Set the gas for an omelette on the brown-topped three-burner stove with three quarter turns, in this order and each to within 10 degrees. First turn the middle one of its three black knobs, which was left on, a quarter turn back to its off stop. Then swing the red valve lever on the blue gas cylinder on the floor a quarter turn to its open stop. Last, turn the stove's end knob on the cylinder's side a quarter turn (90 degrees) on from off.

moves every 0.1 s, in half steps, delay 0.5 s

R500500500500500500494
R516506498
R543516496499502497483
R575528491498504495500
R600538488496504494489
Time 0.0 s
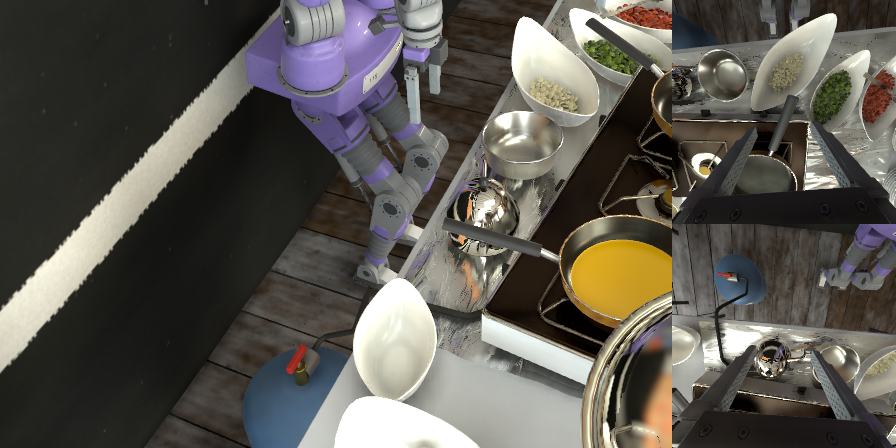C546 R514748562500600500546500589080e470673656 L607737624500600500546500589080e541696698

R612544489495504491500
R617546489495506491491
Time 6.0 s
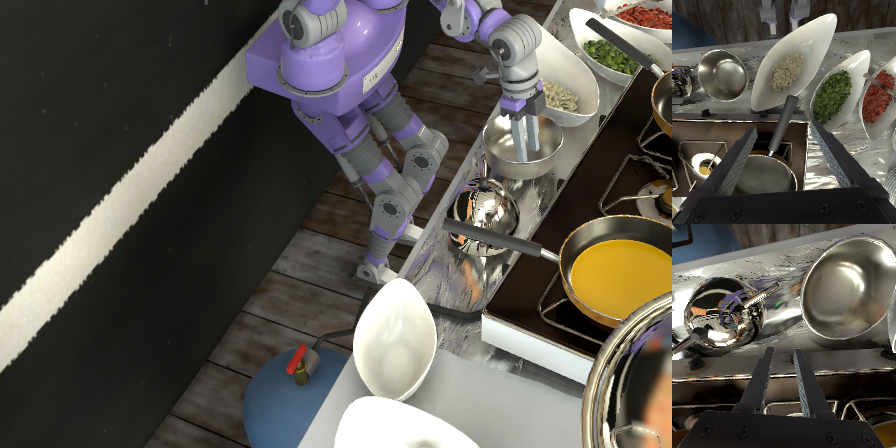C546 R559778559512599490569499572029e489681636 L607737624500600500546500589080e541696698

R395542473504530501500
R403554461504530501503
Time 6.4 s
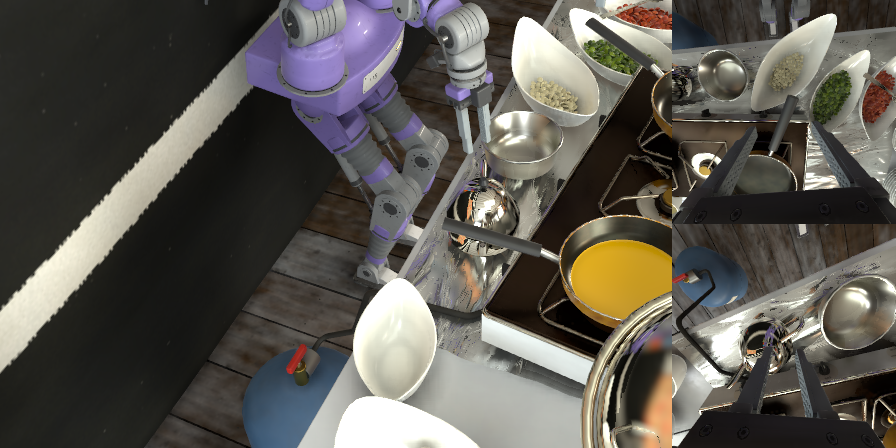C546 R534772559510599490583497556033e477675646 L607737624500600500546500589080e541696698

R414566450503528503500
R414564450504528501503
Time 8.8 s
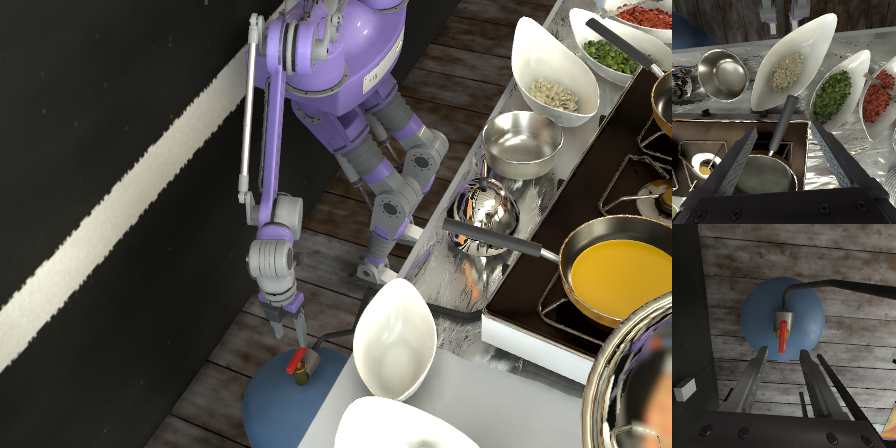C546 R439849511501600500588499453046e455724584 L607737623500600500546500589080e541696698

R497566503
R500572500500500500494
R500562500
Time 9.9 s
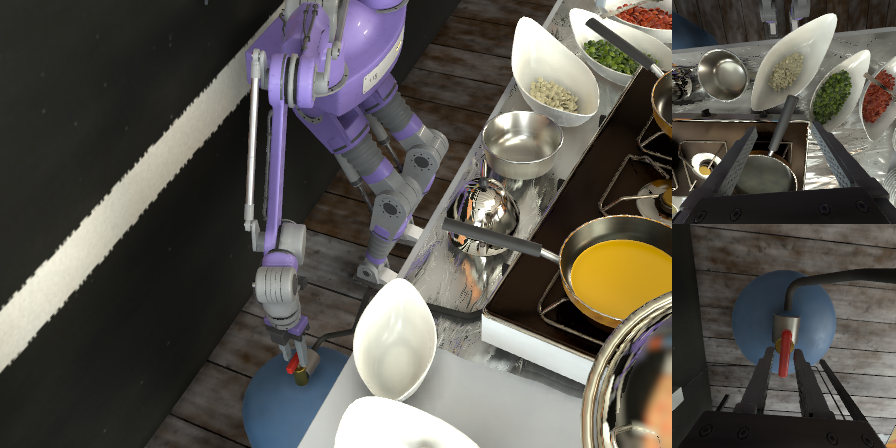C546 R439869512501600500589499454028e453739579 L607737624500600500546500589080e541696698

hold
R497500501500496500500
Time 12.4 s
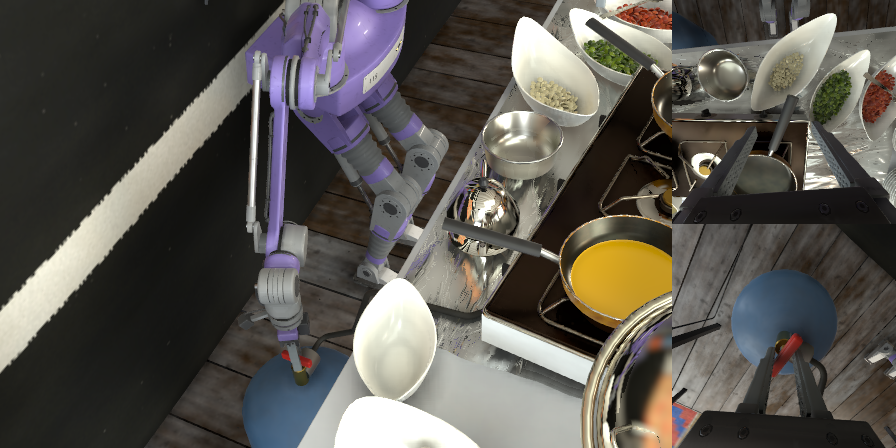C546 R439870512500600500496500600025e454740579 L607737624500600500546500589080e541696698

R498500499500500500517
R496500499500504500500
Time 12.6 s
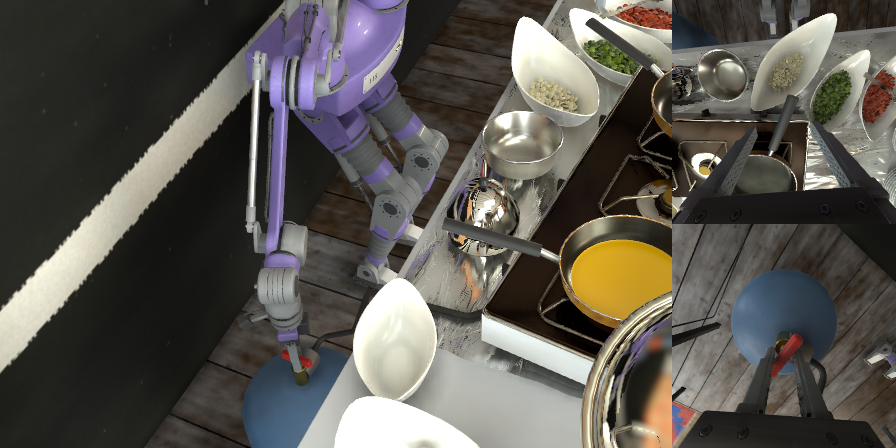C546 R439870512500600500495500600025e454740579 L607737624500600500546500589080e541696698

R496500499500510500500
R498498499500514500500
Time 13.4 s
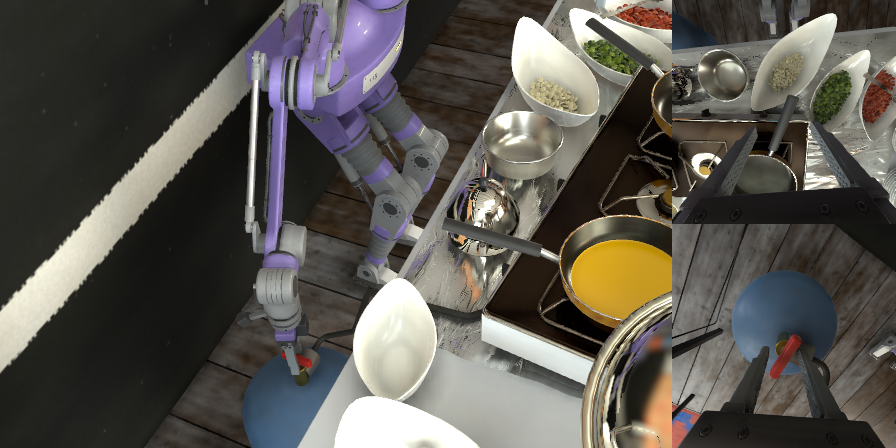C546 R439869512500600500505500600042e453740579 L607737624500600500546500589080e541696698

R559402509490510503500
R563404508490510503497
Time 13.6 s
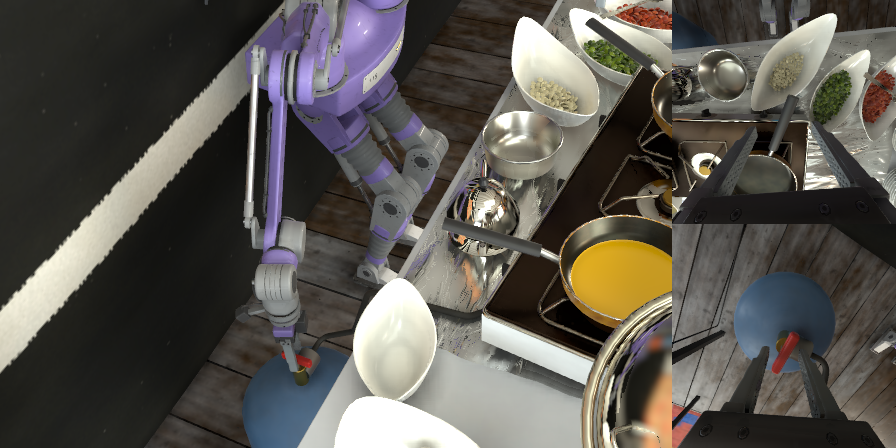C546 R439865512500600500509500600042e454737580 L607737623500600500546500589080e541696698

R565402509491510501500
R563402508491510501500
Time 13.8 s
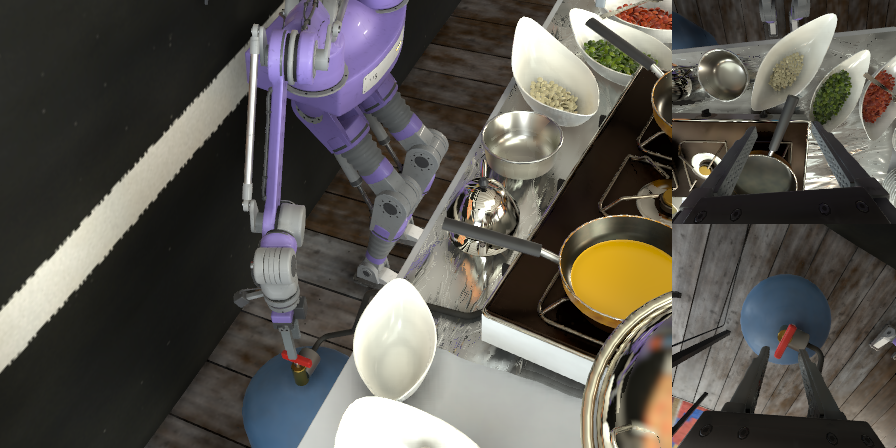C546 R440853512500600498511502599039e455728582 L607737624500600500546500589080e541696698

R563404510491510501500
R563406508488510502496
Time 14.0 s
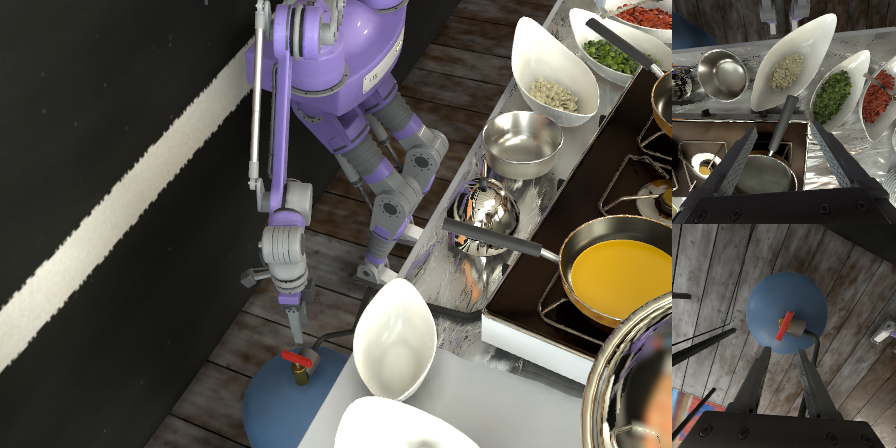C546 R446842513499600495514505599037e459718587 L607737624500600500546500589080e541696698

R568406508488510502500
R571408507491510501500
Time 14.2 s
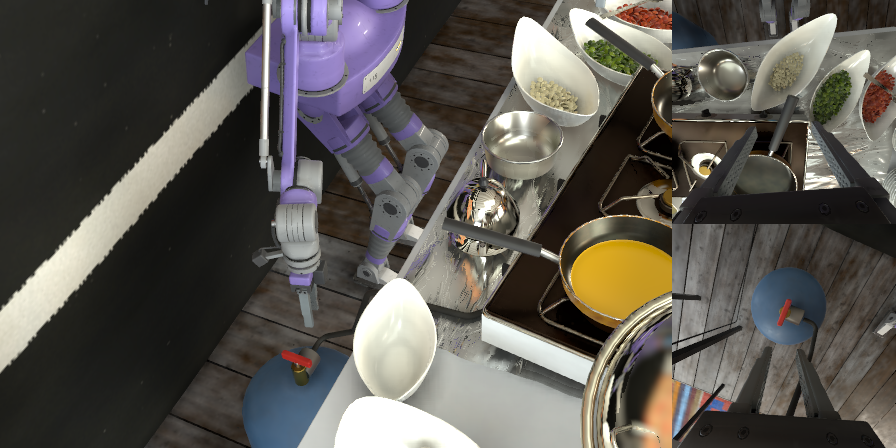C546 R453832514498600491518509598034e463709592 L607737624500600500546500589080e541696698

R579416506491510501500
R587426505490510503496
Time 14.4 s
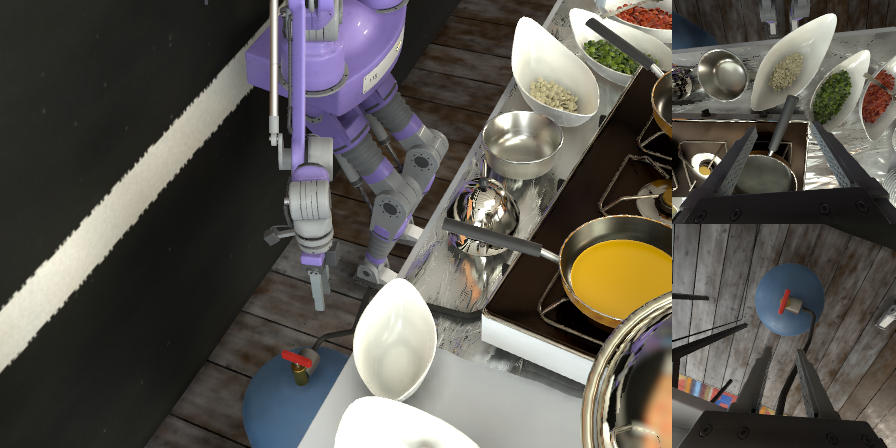C546 R460821515497599488522512597034e467701599 L607737624500600500546500589080e541696698

R594434503488510502500
R599442501489510500500
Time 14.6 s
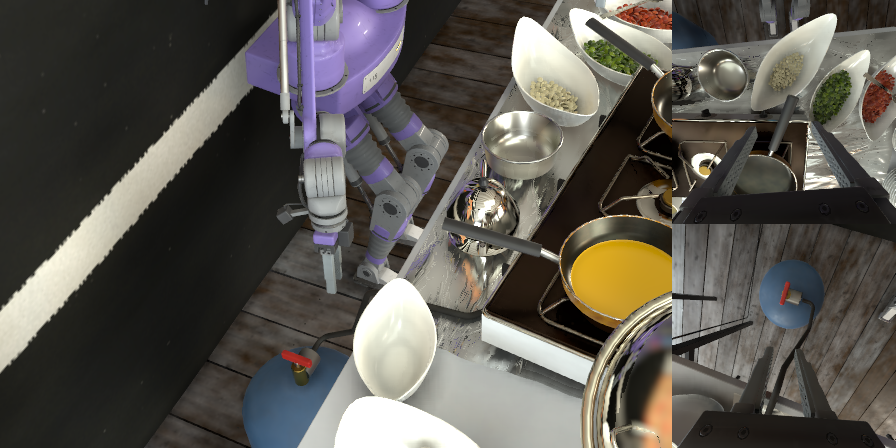C546 R467811516495599484525517595030e470694606 L607737624500600500546500589080e541696698

R604450499491510501500
R607456498491510501500
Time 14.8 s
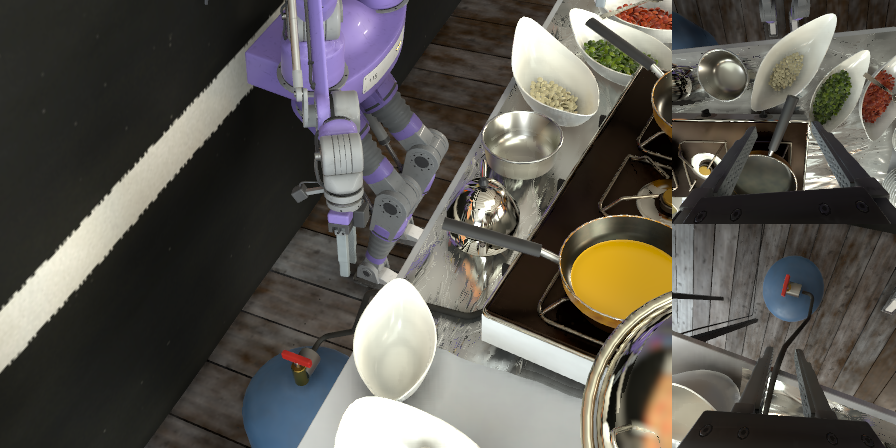C546 R475801516494598481529520594030e473689613 L607737624500600500546500589080e541696698

R610462495490510503500
R613468493488510502497
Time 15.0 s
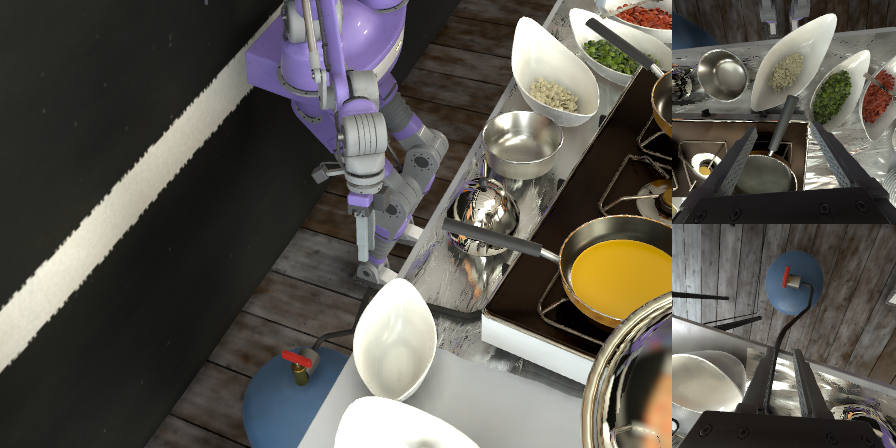C546 R484793517492597478532524592026e475686619 L607737624500600500546500589080e541696698

R613472493489510500500
R613472493491510501500
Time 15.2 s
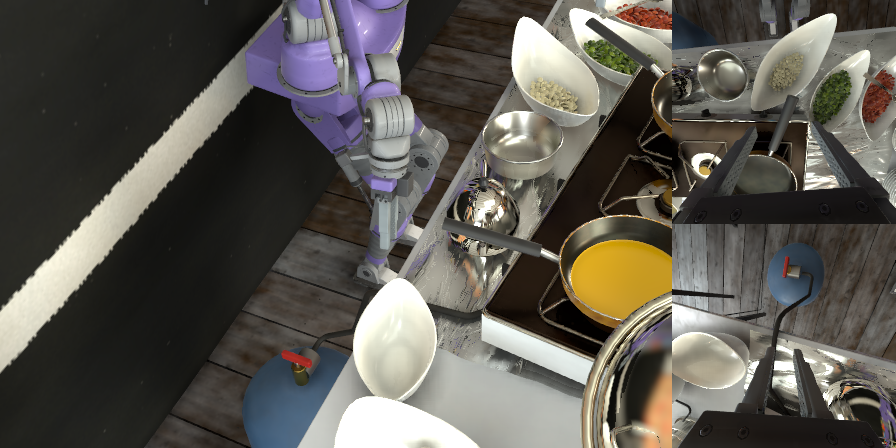C546 R495787517492596474536527589026e478684623 L607737624500600500546500589080e541696698

R611472491491510501500
R608480489491510501500
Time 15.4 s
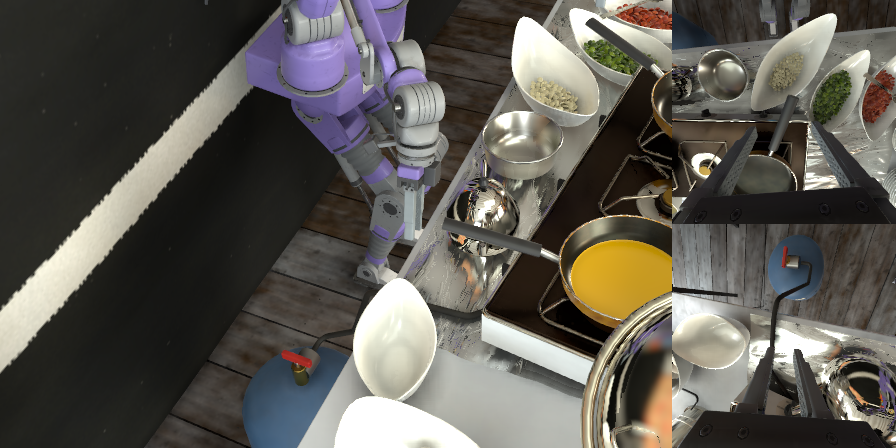C546 R507782517490595472539530587026e481684624 L607737624500600500546500589080e541696698

R578510482491508501500
R545538475493506501500
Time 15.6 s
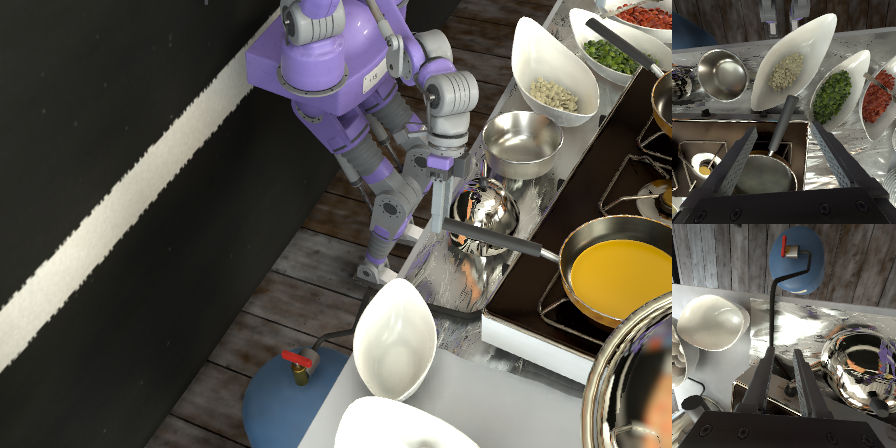C546 R519779516488594468542534584023e484685624 L607737624500600500546500589080e541696698

R514546476496504500500
R497540480
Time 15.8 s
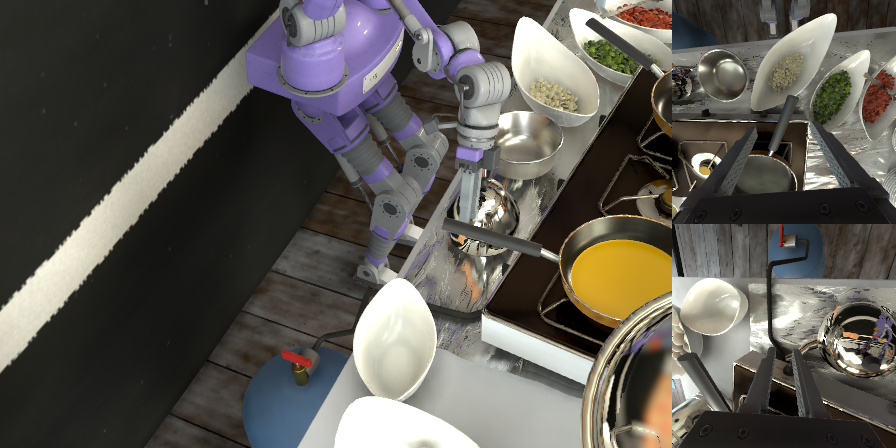C546 R531776516486593466545537581023e488687623 L607737624500600500546500589080e541696698

R494522489498500499500
hold
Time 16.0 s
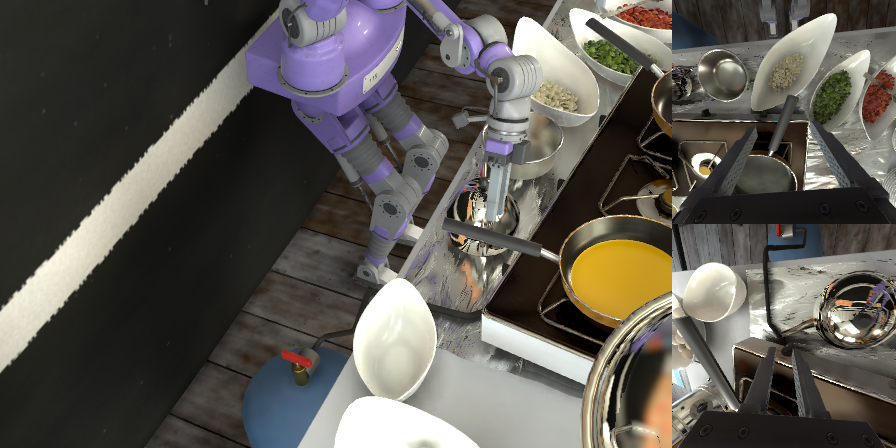C546 R542774515484592464548539578023e493691621 L607737624500600500546500589080e541696698

hold
hold
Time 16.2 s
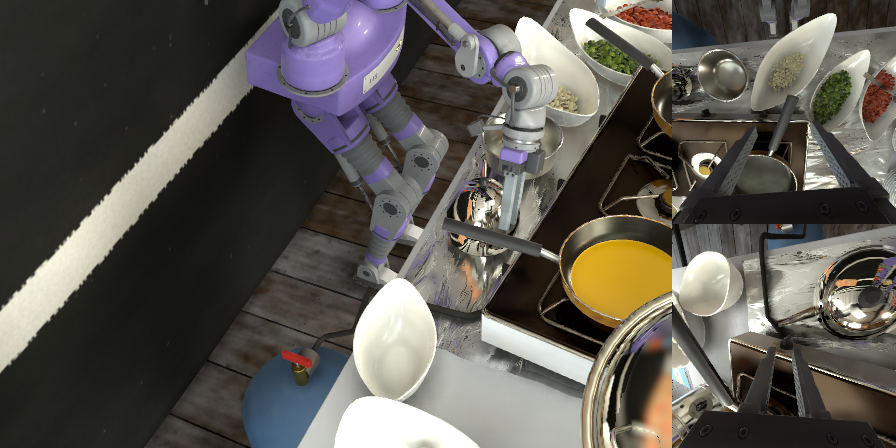C546 R546779512483591462549542576023e497695618 L607737624500600500546500589080e541696698

R497516492
R493532486
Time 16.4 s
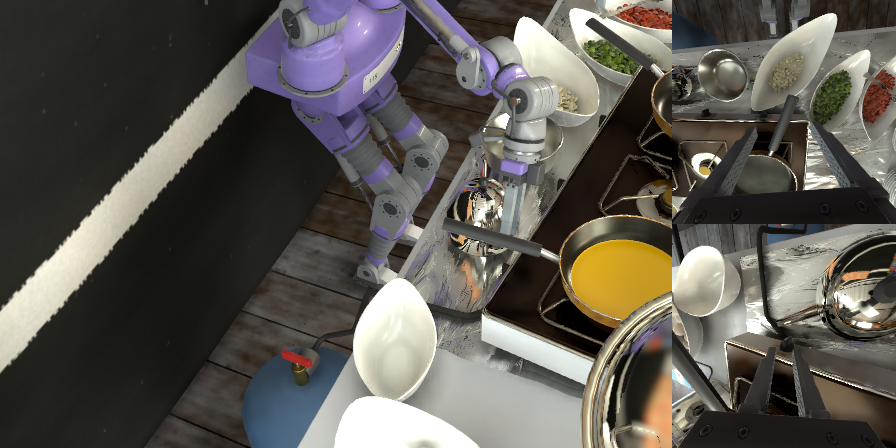C546 R545783510483591461550542576023e498698616 L607737624500600500546500589080e541696698

R492540482
R492540482
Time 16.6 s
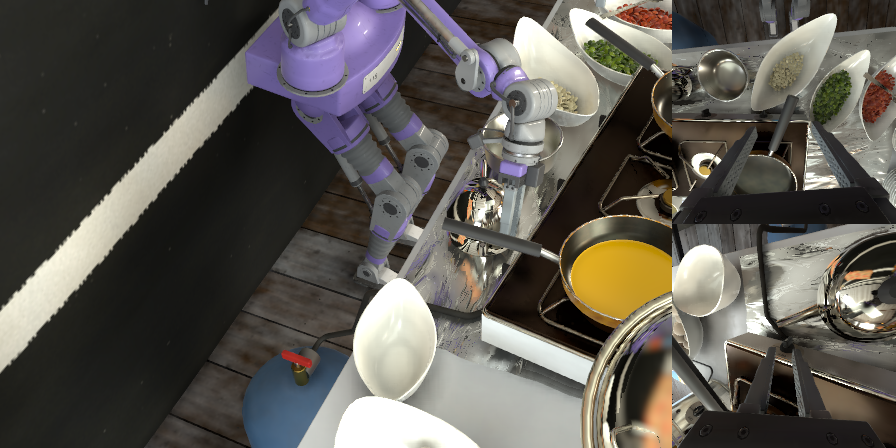C546 R545783510483590461550542576023e498698616 L607737624500600500546500589080e541696698

R491536484
R491526486
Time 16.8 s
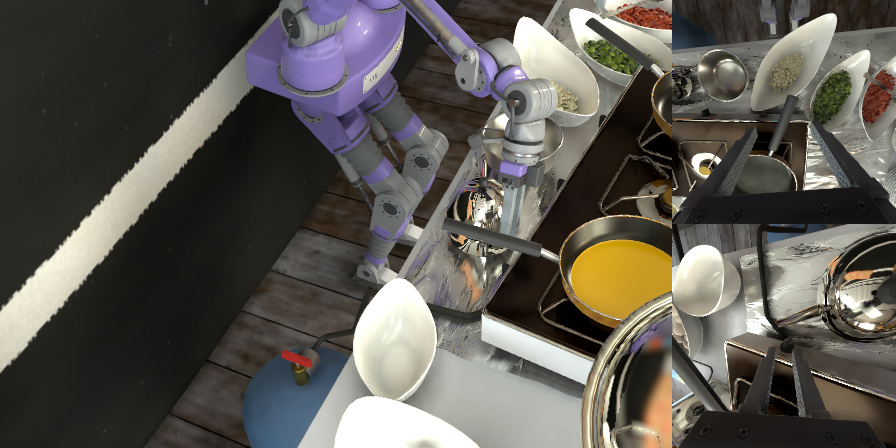C546 R545783510483590461550542576023e498698616 L607737624500600500546500589080e541696698

R493512486
R491500486
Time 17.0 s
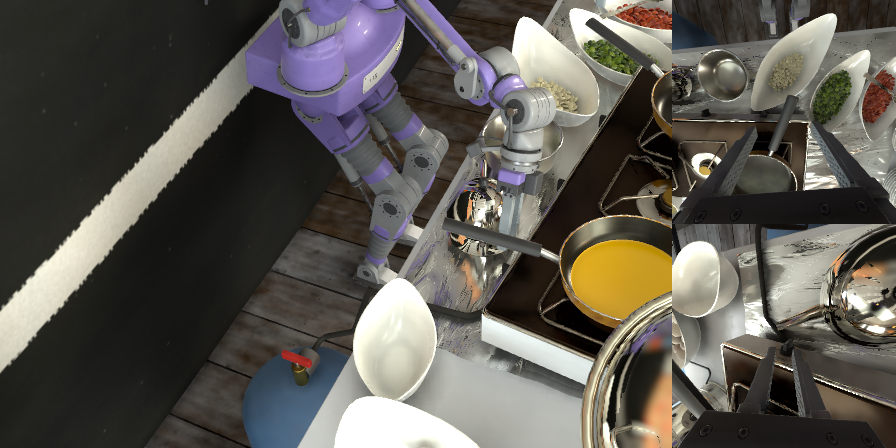C546 R544787508483590461550542576023e499699614 L607737624500600500546500589080e541696698

R489498485
R488500482
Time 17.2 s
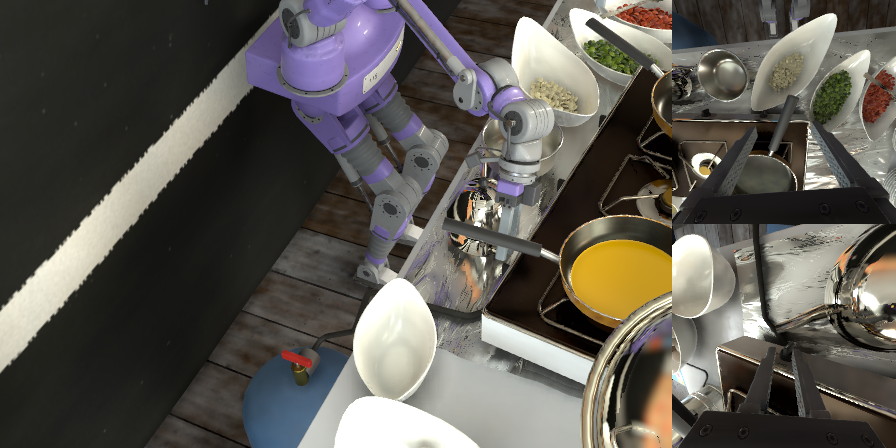C546 R543792506483590461550542576023e499701612 L607737624500600500546500589080e541696698

R490502483
R491504486
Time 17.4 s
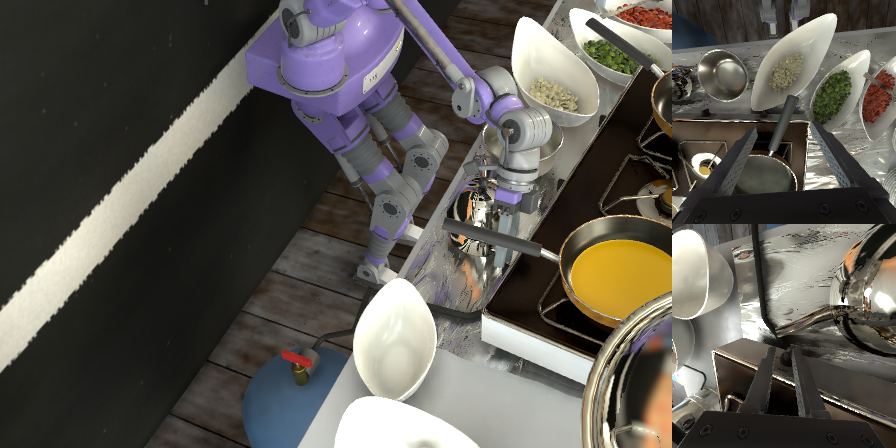C546 R542794504483590461550542576023e499703611 L607737624500600500546500589080e541696698

R493506491
R496506494
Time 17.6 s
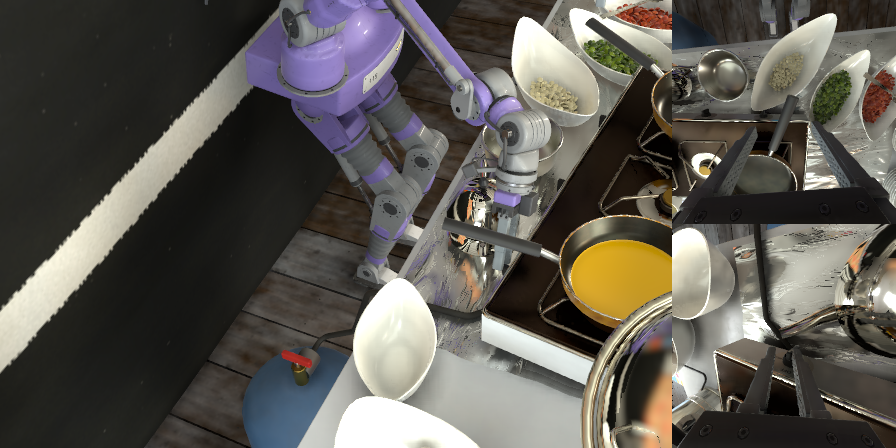C546 R541794503483590461550542576024e499704610 L607737624500600500546500589080e541696698

R496504494
R497504497
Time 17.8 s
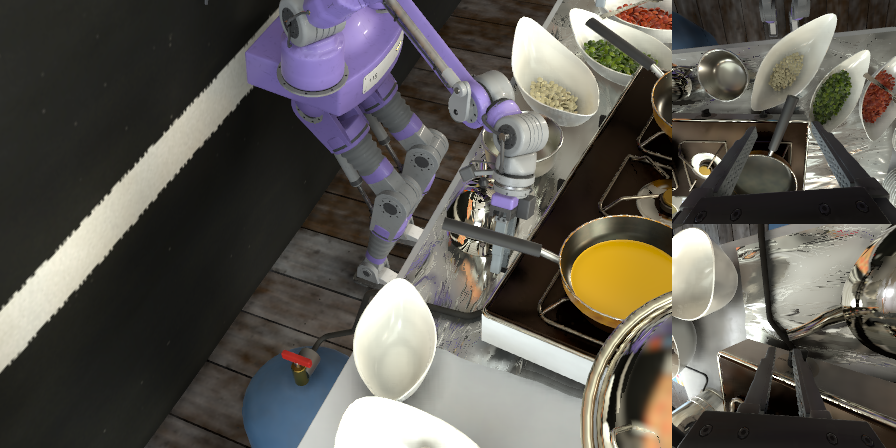C546 R540794501483591461550542576024e499704609 L607737624500600500546500589080e541696698

R499504497
hold
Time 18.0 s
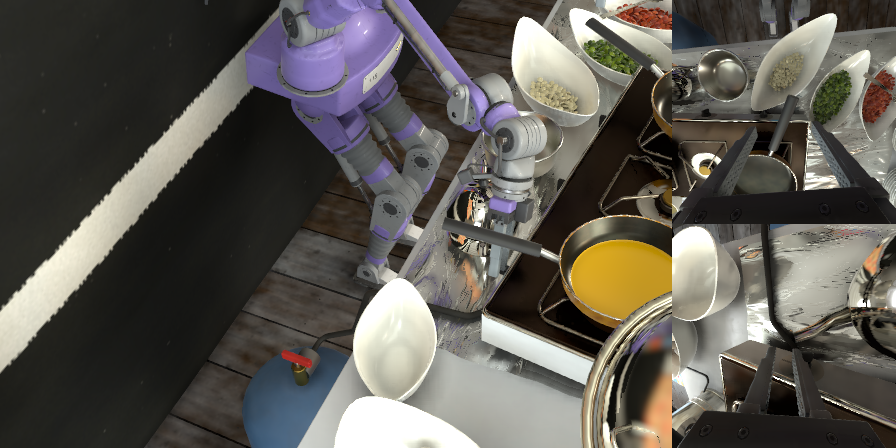C546 R539794500483590461550542576023e499705608 L607737624500600500546500589080e541696698

hold
R501492503
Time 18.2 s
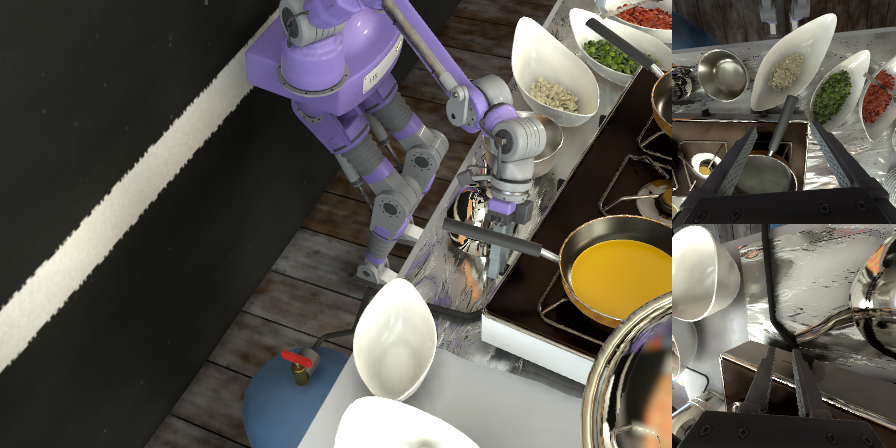C546 R539795499483591461550542576024e499705608 L607737624500600500546500589080e541696698

R503480508500500500503
R510458519
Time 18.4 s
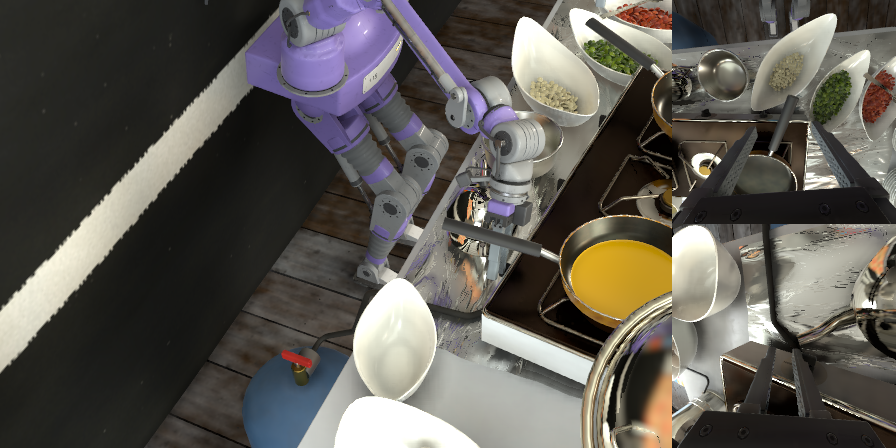C546 R539795499483590461550542576023e499706607 L607737624500600500546500589080e541696698

R516440530500500500525
R520428541
R523422546500500500540
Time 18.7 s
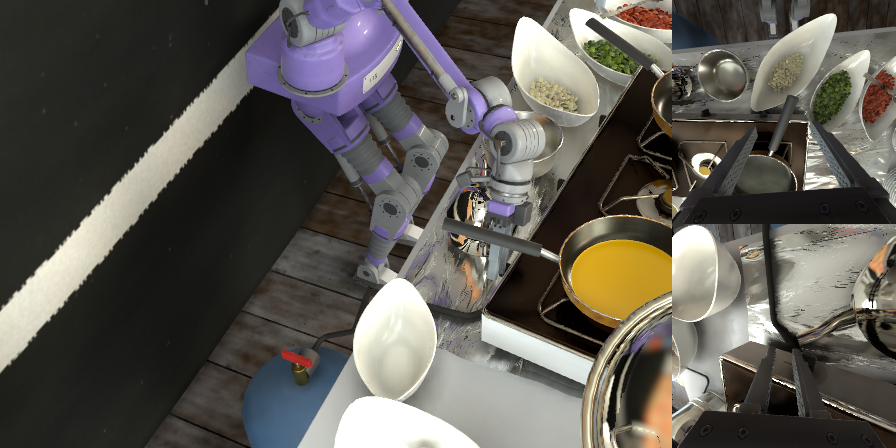C546 R539795499483590461550542576023e499706607 L607737624500600500546500589080e541696698

R521424543
R519432538
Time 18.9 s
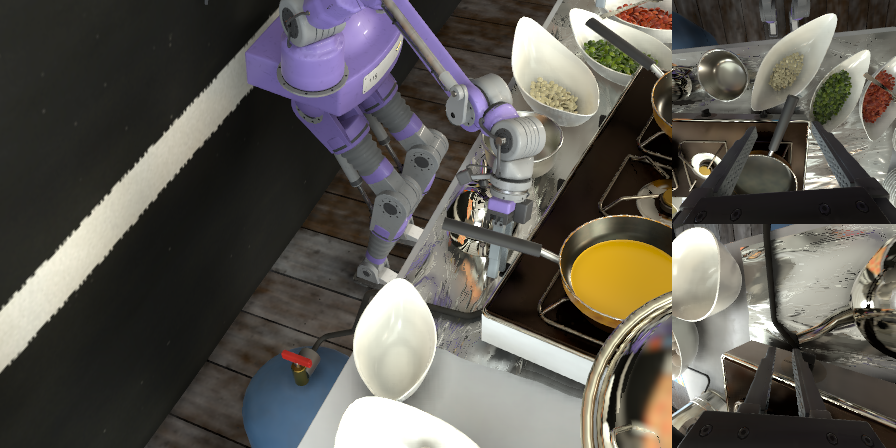C546 R539793500483590461550542576023e498705608 L607737623500600500546500589080e541696698

R514450529
R510468519
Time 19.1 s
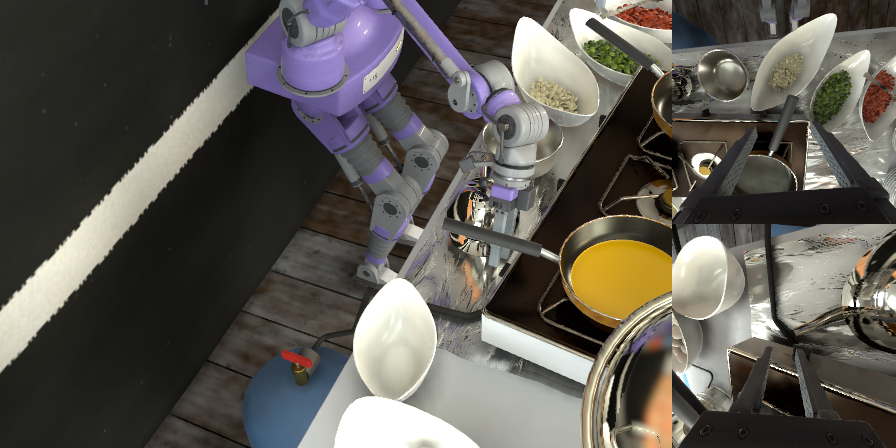C546 R541787503483590461550542576040e498701611 L607737624500600500546500589080e541696698

R503486508
hold
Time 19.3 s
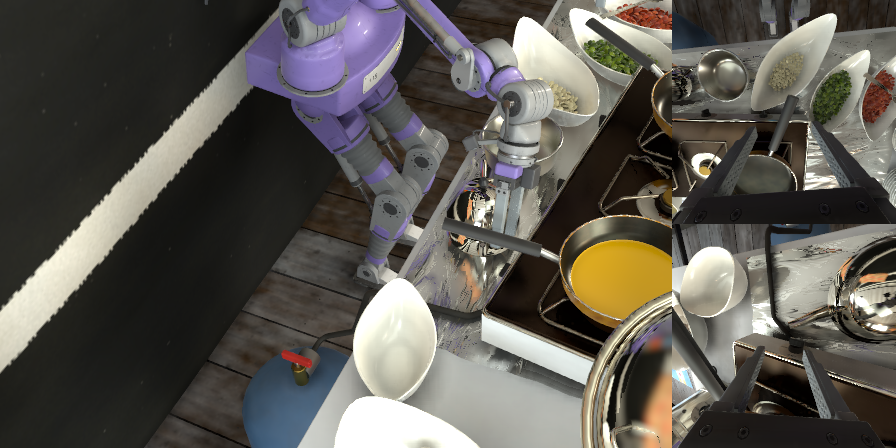C546 R543778508483590461550542576062e497697615 L607737624500600500546500589080e541696698

hold
hold
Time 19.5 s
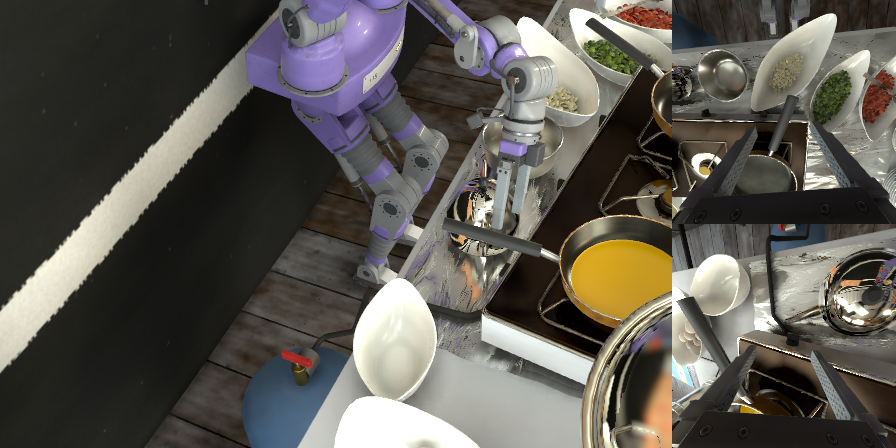C546 R545771512483590461550542576080e496694619 L607737624500600500546500589080e541696698

hold
hold
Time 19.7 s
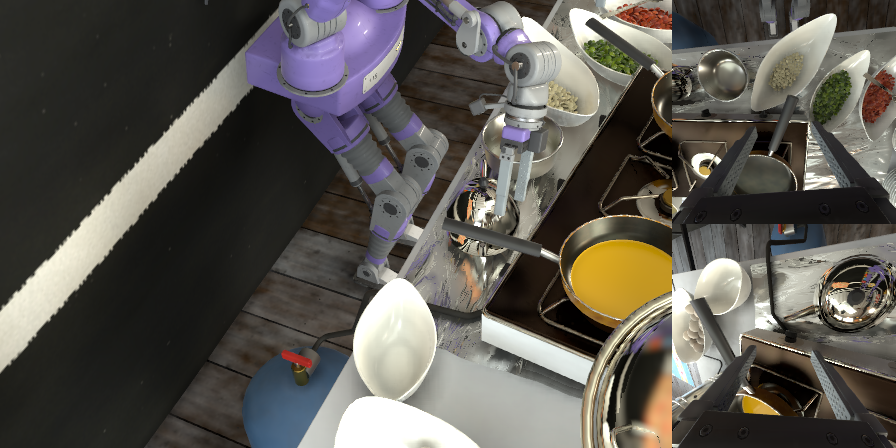C546 R546767514483590461550542576080e496693621 L607737624500600500546500589080e541696698

hold
hold
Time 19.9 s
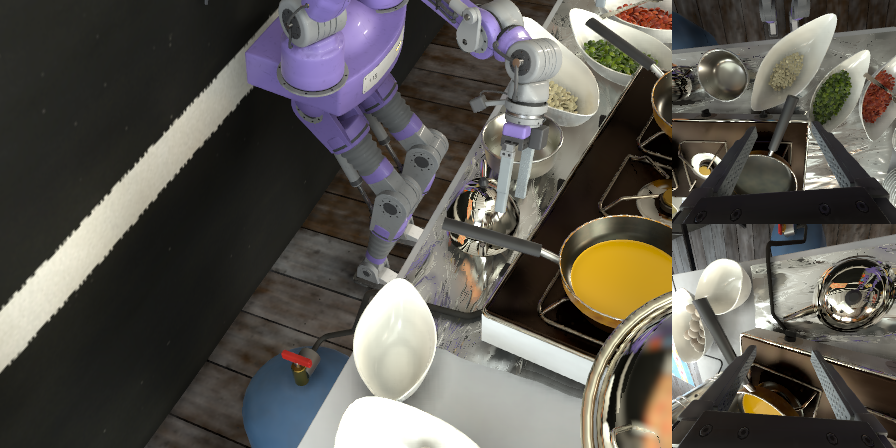C546 R546767514483590461550542576080e496692621 L607737624500600500546500589080e541696698

hold
hold
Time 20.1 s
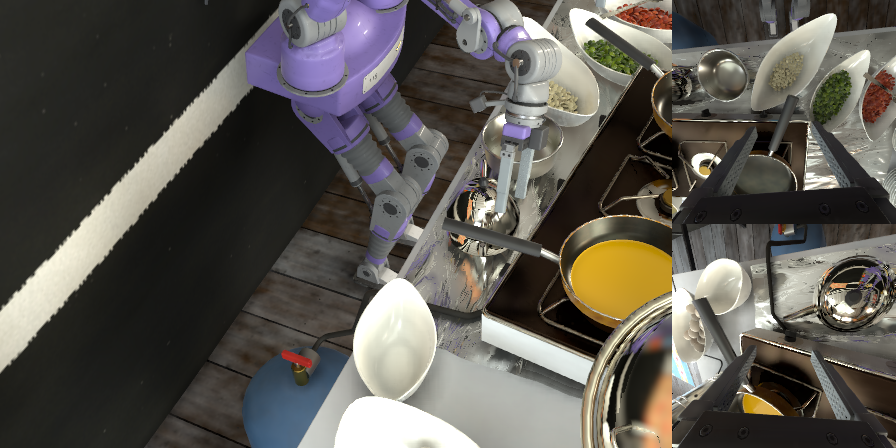C546 R546767514483590461550542576080e496692621 L607737624500600500546500589080e541696698

hold
hold
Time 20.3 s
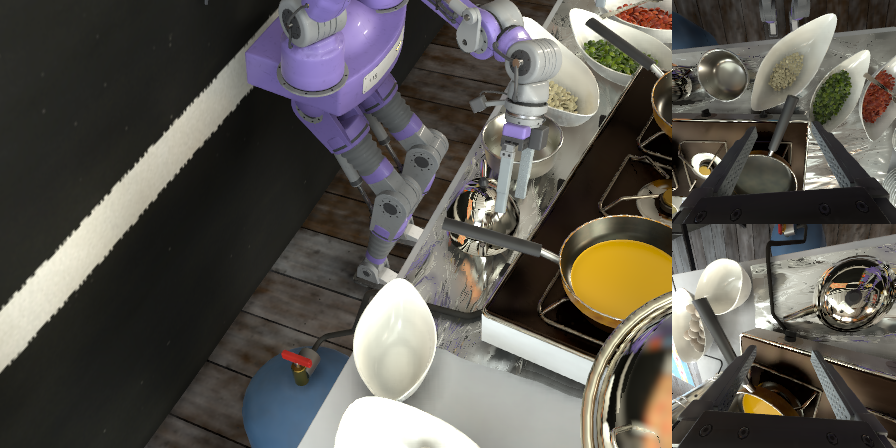C546 R546767514483590461550542576080e496692621 L607737624500600500546500589080e541696698

hold
hold
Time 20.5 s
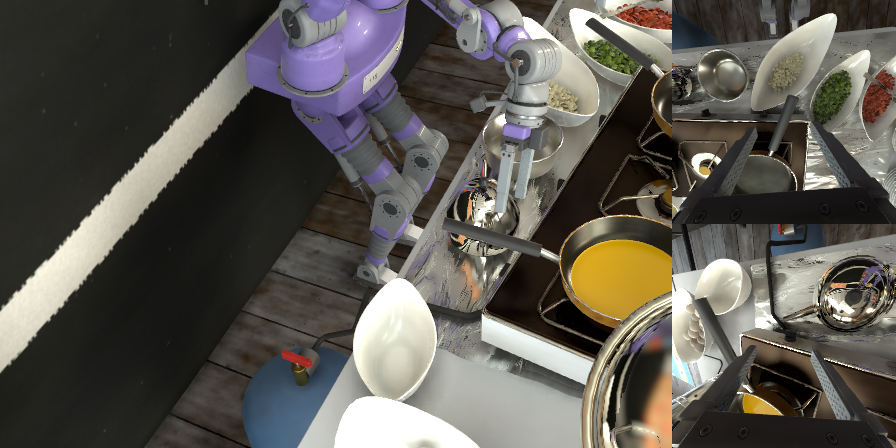C546 R546767514483590461550542576080e496692621 L607737624500600500546500589080e541696698

done
